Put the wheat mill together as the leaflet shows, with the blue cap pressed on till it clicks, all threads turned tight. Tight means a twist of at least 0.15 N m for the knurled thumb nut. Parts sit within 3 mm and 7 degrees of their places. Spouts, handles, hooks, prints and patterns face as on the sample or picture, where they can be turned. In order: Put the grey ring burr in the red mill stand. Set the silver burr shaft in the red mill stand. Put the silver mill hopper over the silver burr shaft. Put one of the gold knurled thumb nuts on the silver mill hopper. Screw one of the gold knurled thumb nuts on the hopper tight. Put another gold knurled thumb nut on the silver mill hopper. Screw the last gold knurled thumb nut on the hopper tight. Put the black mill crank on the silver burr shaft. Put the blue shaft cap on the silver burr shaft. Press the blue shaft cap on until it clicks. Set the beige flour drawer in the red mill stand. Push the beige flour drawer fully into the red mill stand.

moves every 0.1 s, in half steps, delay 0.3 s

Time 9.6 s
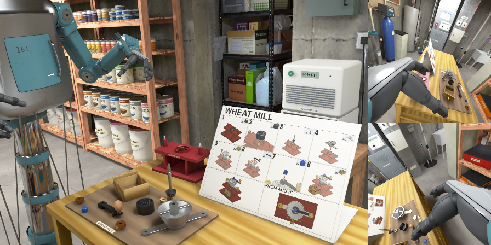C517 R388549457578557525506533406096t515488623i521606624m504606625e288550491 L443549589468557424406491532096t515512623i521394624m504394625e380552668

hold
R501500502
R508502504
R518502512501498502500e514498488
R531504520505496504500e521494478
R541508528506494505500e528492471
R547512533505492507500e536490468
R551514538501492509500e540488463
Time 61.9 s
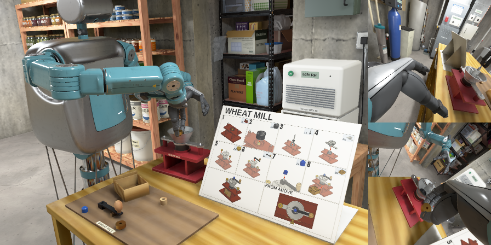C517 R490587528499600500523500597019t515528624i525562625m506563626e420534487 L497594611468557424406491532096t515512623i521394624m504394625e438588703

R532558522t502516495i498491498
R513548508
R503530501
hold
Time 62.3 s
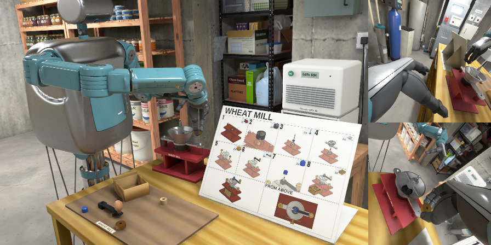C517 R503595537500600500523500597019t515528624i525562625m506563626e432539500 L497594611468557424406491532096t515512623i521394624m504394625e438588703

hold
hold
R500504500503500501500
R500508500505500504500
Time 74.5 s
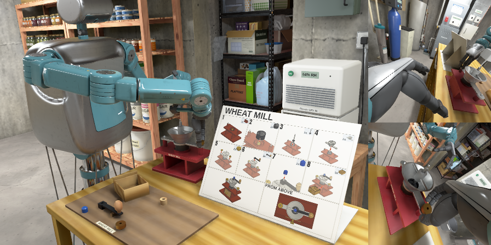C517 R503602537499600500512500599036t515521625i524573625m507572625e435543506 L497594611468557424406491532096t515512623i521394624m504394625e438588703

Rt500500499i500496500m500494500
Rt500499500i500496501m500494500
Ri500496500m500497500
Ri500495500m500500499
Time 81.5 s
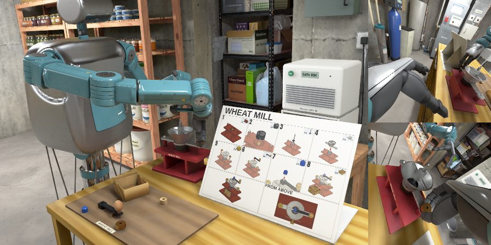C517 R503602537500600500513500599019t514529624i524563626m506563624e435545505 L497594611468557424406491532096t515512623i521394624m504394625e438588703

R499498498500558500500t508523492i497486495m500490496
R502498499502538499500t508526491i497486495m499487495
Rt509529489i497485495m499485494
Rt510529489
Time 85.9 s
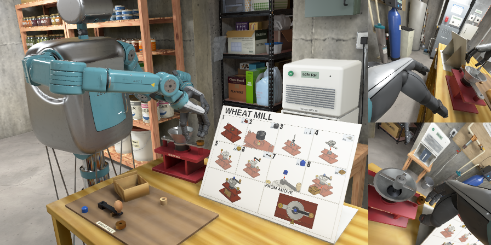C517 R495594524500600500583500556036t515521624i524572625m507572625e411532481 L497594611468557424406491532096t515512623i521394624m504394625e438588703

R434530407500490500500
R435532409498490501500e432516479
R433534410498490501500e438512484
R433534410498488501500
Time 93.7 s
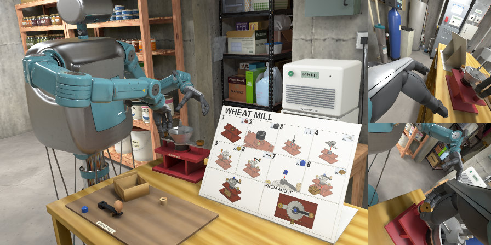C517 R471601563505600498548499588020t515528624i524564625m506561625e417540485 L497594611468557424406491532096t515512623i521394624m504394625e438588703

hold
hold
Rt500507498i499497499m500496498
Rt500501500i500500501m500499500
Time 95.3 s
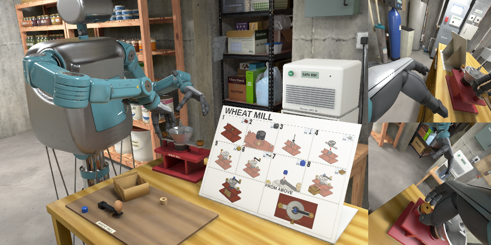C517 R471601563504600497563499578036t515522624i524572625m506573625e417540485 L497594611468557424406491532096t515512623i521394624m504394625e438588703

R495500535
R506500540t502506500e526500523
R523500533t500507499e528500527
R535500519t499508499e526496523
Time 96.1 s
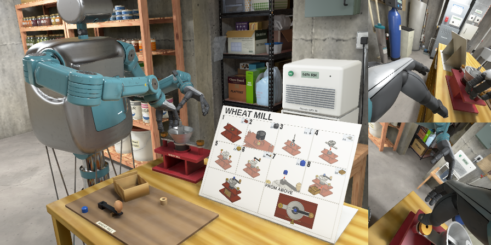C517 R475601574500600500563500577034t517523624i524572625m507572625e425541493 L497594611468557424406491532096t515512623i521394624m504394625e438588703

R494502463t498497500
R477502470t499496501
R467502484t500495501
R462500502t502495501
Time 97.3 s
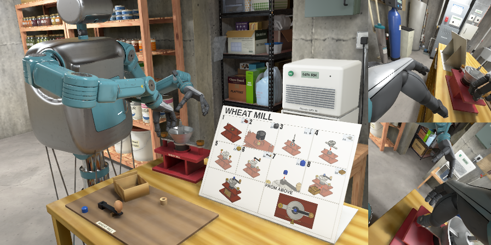C517 R472602572500600500563500577039t518518625i524572625m507572625e423542491 L497594611468557424406491532096t515512623i521394624m504394625e438588703

R523502470t496500500
R505502462t496498500
R488502465t497496500
R475500474t498495501
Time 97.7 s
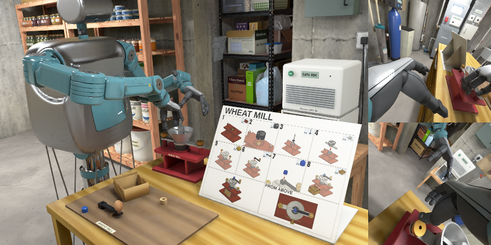C517 R479602571500600500563500577031t517526624i524572625m507572625e425541492 L497594611468557424406491532096t515512623i521394624m504394625e438588703

R465500488t500495501
R462500505t502495501
R468502520
R479500534t505500500
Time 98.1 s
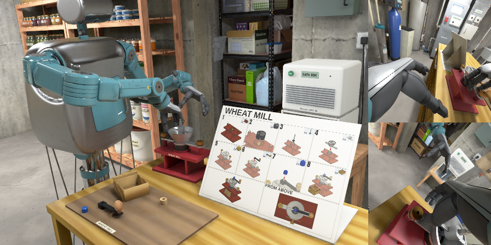C517 R476602565500600500563500577033t512524624i524572625m507572625e419540487 L497594611468557424406491532096t515512623i521394624m504394625e438588703

R494500541t505503500
R513498540t504505500
R529500528t502507499
R538500513t500507499
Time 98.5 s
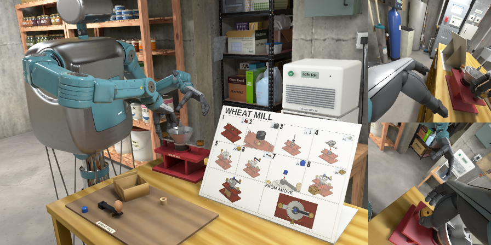C517 R470602568500600500563500577042t514515625i524572625m507572625e420542488 L497594611468557424406491532096t515512623i521394624m504394625e438588703

R537500494t498505499e512490511
R531500478t496503500
R519502468
R501502463t496498500
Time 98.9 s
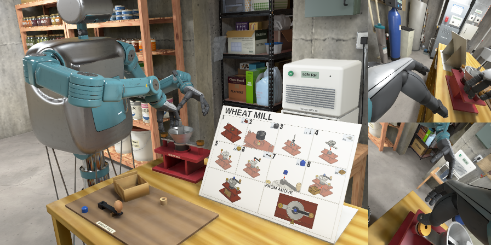C517 R476602573500600500563500577034t519523624i524572625m507572625e425541493 L497594611468557424406491532096t515512623i521394624m504394625e438588703

R486500466t497496500
R471500476t499494501
R464502491t500494501
R461502507t502495501
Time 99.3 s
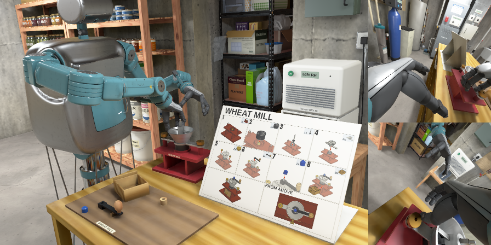C517 R479602567500600500563500577031t514526624i524572625m507572625e422541489 L497594611468557424406491532096t515512623i521394624m504394625e438588703

R468500510t504498500
R482500498t505501500
R494500487t504502500
Rt502502500
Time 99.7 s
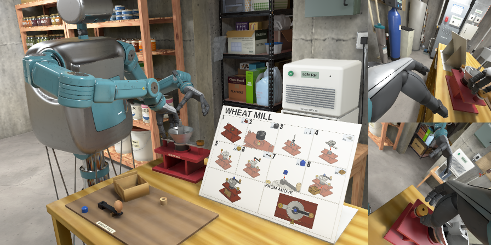C517 R472602565500600500563500577039t511518624i524572625m507572625e418541486 L497594611468557424406491532096t515512623i521394624m504394625e438588703

Rt500502500
hold
hold
R505498507
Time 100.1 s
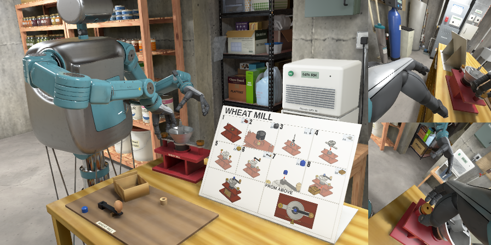C517 R470602564500600500563500577037t516520624i524572625m507572625e417541485 L497594611468557424406491532096t515512623i521394624m504394625e438588703

R507496514497500499500
R501498526
R494500533
R498500540t500505499
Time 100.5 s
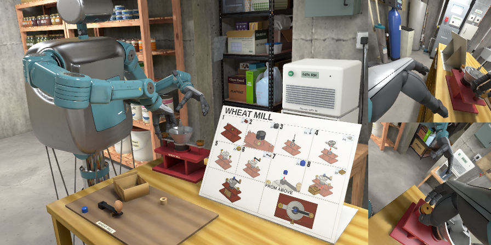C517 R471602564500600500563500577036t516521624i524572625m507572625e418541486 L497594611468557424406491532096t515512623i521394624m504394625e438588703

R513500537t500507499e529496524
R529500524t499507499e527494525
R537500508t498505500
R538500491t497503500
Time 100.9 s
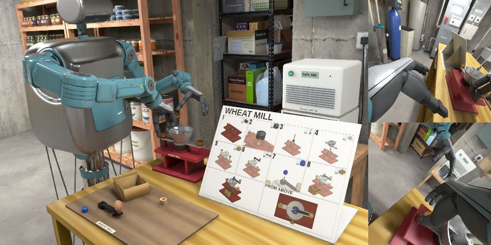C517 R471602571500600499563501577039t516518625i524572625m507572625e423541490 L497594611468557424406491532096t515512623i521394624m504394625e438588703

R530502477t497501500
R515500465t497499500
R498500462t498497500
R480500468t499496500
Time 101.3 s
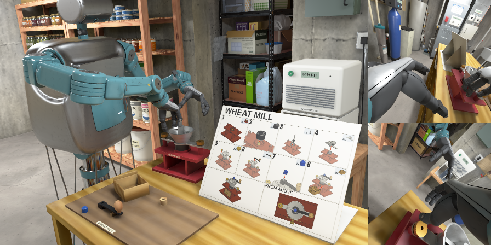C517 R478602572500600499563501577032t516525624i524572625m507572625e425541493 L497594611468557424406491532096t515512623i521394624m504394625e438588703

R468502478t500495501
R463502496t502495501
R462500509
R473500504t505499500
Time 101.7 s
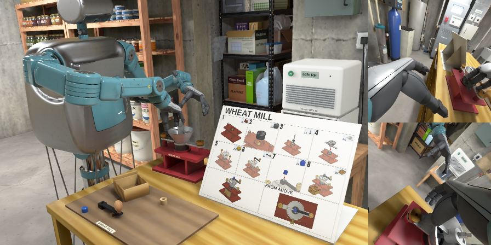C517 R477602565501600499563500577033t512524624i524572625m507572625e420540488 L497594611468557424406491532096t515512623i521394624m504394625e438588703

R485498493501494502500t505502500e490488490
R495500489501468502500e501474497
R500500493500440500500t500502500e513482508
R502500499500422500500e517526517
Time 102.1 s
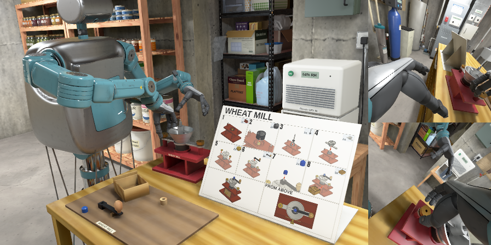C517 R471602565500600499563500578038t514519625i524572625m507572625e418540486 L497594611468557424406491532096t515512623i521394624m504394625e438588703

R501500502500408500500e526558531
R498498501501406502500
R498498504502438499500
R499498503502476499500
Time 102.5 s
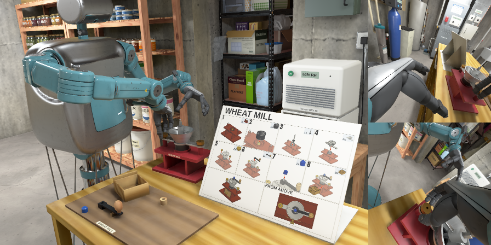C517 R470602563500600499524501597036t515521625i524572625m507572625e421543489 L497594611468557424406491532096t515512623i521394624m504394625e438588703

hold
hold
Rt500501500i500499500
Rt500505500i500495500m500495500
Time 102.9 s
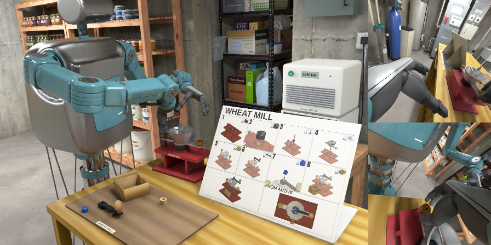C517 R470602564500600500488500599036t515521625i524572625m507572625e424546493 L497594611468557424406491532096t515512623i521394624m504394625e438588703

Rt500505500
Rt500505500i500495500m500495500
Rt499500500i500495500m500495500
Rt500499500i500495500m500495500
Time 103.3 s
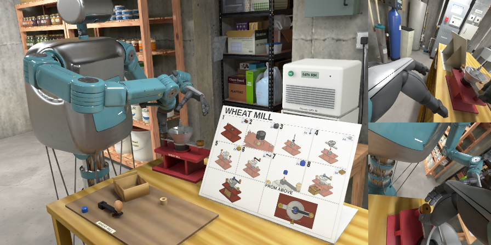C517 R470602564500600500488500599030t515524625i524569625m507570625e424546493 L497594611468557424406491532096t515512623i521394624m504394625e438588703

Ri500495500m500495500
Ri500494500m500495500
Rt500503499i499499499m500499499
Rt501515497i498495498m499495498
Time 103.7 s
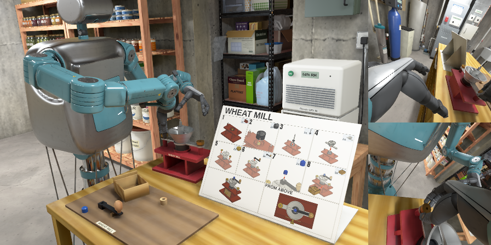C517 R470602564500600500488500599023t515524625i524562626m507563626e424546493 L497594611468557424406491532096t515512623i521394624m504394625e438588703

Rt502525493i498490496m499491495
Rt503529490i498486495m499487494
hold
R500500500498526501500t502528490i497485495m499486494
R500500500497568499500
R502500499499592498500
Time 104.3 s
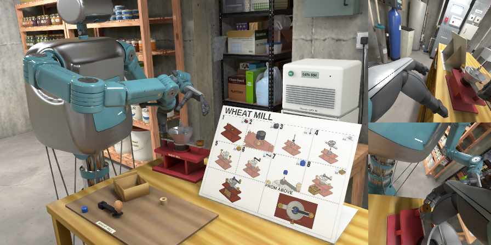C517 R470602564500600500488500599019t516528624i524561625m506562625e424546493 L497594611468557424406491532096t515512623i521394624m504394625e438588703

R501502497502592499500
R501502497501580502500e475504481
R501502497501568502500
R501502497500548500500
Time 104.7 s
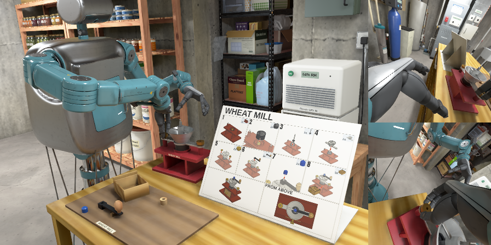C517 R470602564500600499535501594018t515528624i524561625m505561625e418542486 L497594611468557424406491532096t515512623i521394624m504394625e438588703

R501502497500524500500
hold
hold
R499502498498536501500
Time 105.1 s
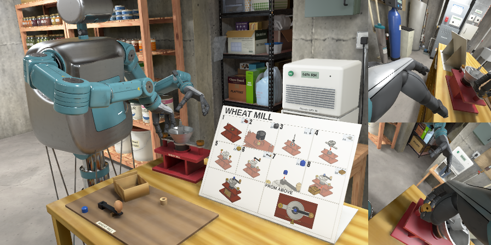C517 R470602564500600500570500572018t515528624i524561626m505561625e416545485 L497594611468557424406491532096t515512623i521394624m504394625e438588703

R499502498498570501500
R501502497500578500500
R501500497500564500500
R501500497500540500500
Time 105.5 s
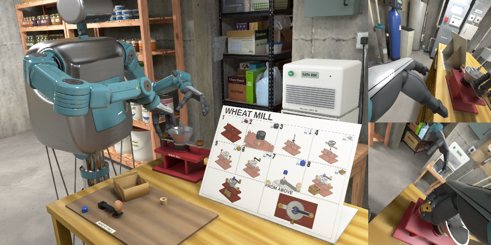C517 R470602564499600500581501558018t515528624i524561626m505561625e416548486 L497594611468557424406491532096t515512623i521394624m504394625e438588703

hold
hold
hold
Rt501514496i499492497m501493497
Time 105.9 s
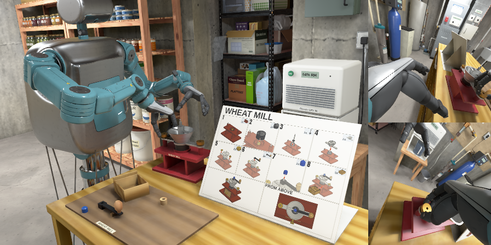C517 R470602563500600501597500524018t514528624i524561626m505561625e418552489 L497594611468557424406491532096t515512623i521394624m504394625e438588703

Rt500501500i500499500m500499500
Rt500499500i500501500m500501500
Rt500499500i499502500m499501500
Rt500499500i499502500m499502500
Rt500498500i500502500m500502500
Rt500493500i500510500m500509500
Rt501495500i500510499m501510499
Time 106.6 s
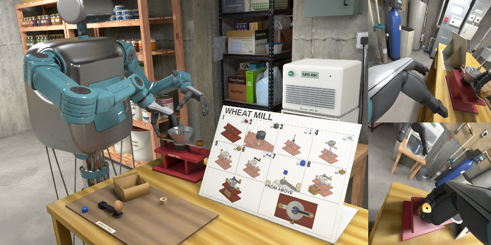C517 R470602563500600500597500524023t514526624i524564626m505563625e418552489 L497594611468557424406491532096t515512623i521394624m504394625e438588703

Rt501498500i499506499m502510499
Ri500501500m501503500
R500500500498478501500i500499500m501499501
R498502501498440501500
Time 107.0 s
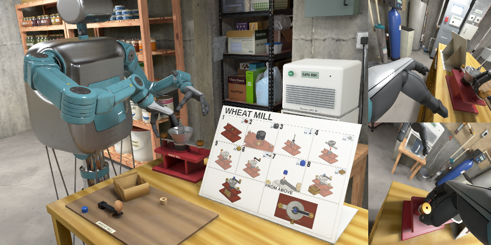C517 R470602563499600500597501524037t515521624i524573625m505572625e418552489 L497594611468557424406491532096t515512623i521394624m504394625e438588703

R499502498500414500500m500498500e482458474
R499500498502410499500e493448483
R502498499502414499500
R503498501502418499500
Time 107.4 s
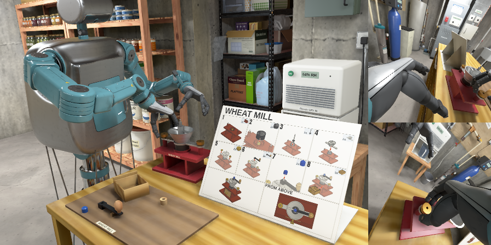C517 R470602563499600499587502549037t515521624i524573625m507573626e416547486 L497594611468557424406491532096t515512623i521394624m504394625e438588703

R503498501503420501500
R501498502500414500500
R498500501500406500500
R497500502503424501500
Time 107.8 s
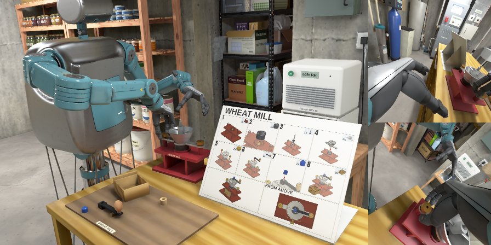C517 R470602563500600499543501590036t515521624i524573625m506572625e418542486 L497594611468557424406491532096t515512623i521394624m504394625e438588703

R499500503503462501500
R500500500
hold
hold
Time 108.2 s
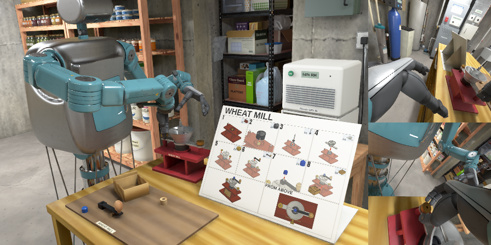C517 R470602563500600500489500599036t515521624i524573625m506572625e424546493 L497594611468557424406491532096t515512623i521394624m504394625e438588703

R500500500t500504500i500497500m500497500
Rt500505500i500496500m500495500
Rt500505500i500496500m500495500
Rt500505500i500496500m500495500
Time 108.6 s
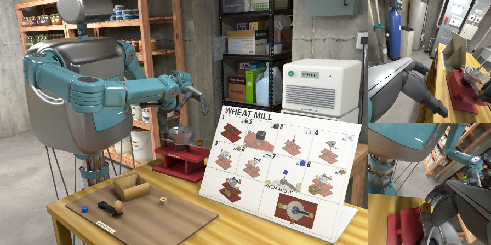C517 R470602563500600500488500599035t515522624i524572625m506572625e424546493 L497594611468557424406491532096t515512623i521394624m504394625e438588703

Rt500504500i500496500m500495500
Rt500504500i500496500m500495500
Rt500499500i500498500m500499500
Rt501512497i499495499m500495498
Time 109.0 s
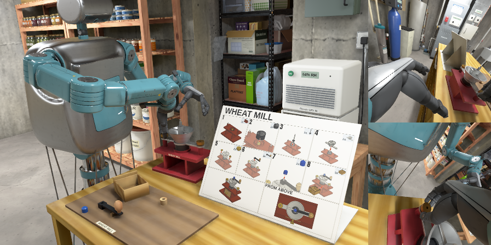C517 R470602563500600500488500599023t515528625i524566625m506565626e424546493 L497594611468557424406491532096t515512623i521394624m504394625e438588703

Rt502524492i498490497m499490495
Rt503531487i498486495m499486493
R500500500500504500500
R499500503500524500500t504530488i498485495m500485494
R499500503500544500500e479482476
R498498501500548500500
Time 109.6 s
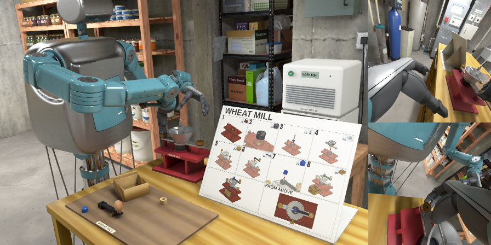C517 R470602563500600500489500599019t515530624i524565625m506564625e424546492 L497594611468557424406491532096t515512623i521394624m504394625e438588703

R498498501500540500500
R498500501500524500500
hold
Rt509530488i497487496
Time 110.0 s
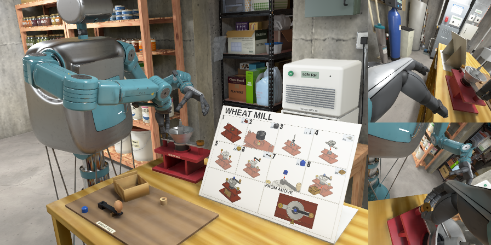C517 R470602563500600500519500598019t512530624i524564625m507564625e420543488 L497594611468557424406491532096t515512623i521394624m504394625e438588703

hold
hold
R498500501498516501500
R498500501498540501500
R498500501500552500500t510530488
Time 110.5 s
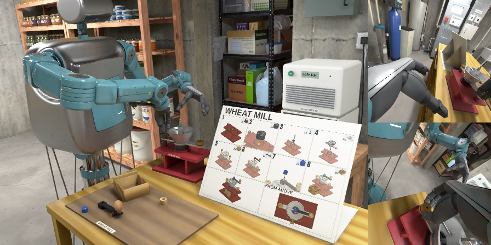C517 R470602563500600500523500597019t512530624i524564625m507564625e419542488 L497594611468557424406491532096t515512623i521394624m504394625e438588703

R499500503500550500500
R499498503500534500500
R499498503500516500500
Rt512530487
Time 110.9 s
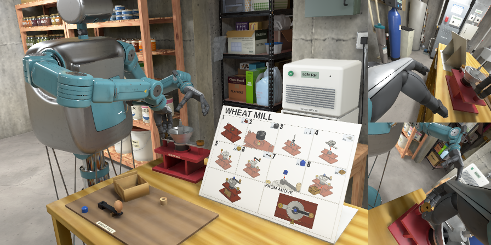C517 R470602563500600500548500588018t512530624i524564625m507564625e417540485 L497594611468557424406491532096t515512623i521394624m504394625e438588703

hold
hold
R498500501498522501500t513530488i497486495
R498500501498542501500
